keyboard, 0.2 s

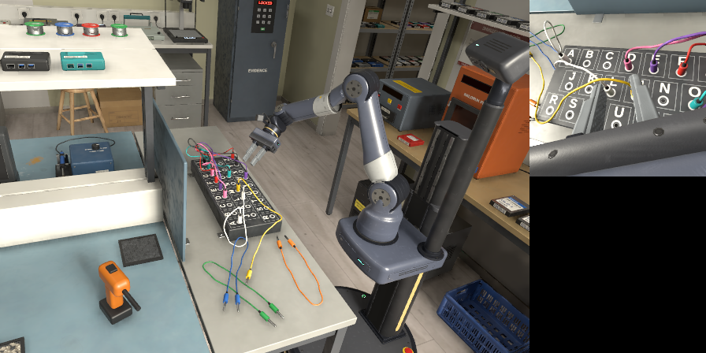R 30 742 1323, -52 63 -58, -74 0 67, 30. Base. Camera 924, 6 52 85, 99 -12 0

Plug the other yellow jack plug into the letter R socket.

> d2 r2 s16 k4 e7 j1
